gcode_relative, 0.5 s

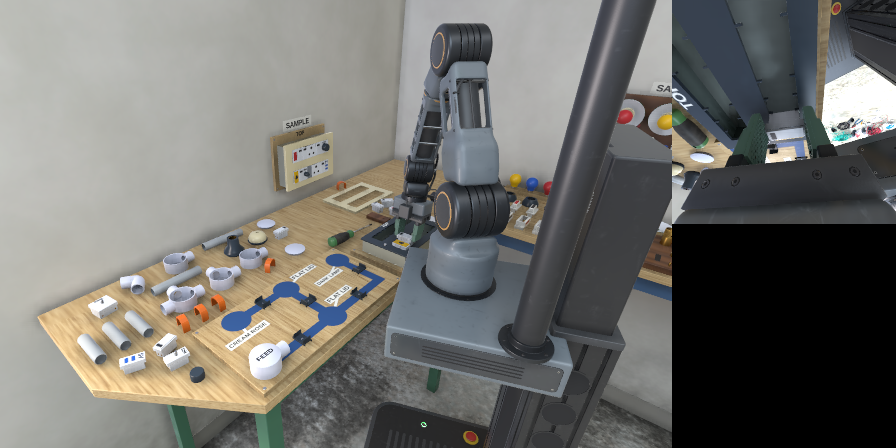R 200 -247 84, 5 12 -99, -92 38 0, 45. Base. Camera 100 751 626, 27 -84 -46, -95 -30 0

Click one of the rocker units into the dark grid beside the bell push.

G91 G1 X0.4 Y-0.2 Z-7.6 A0.4 B-0.4 C0.0 S59.7
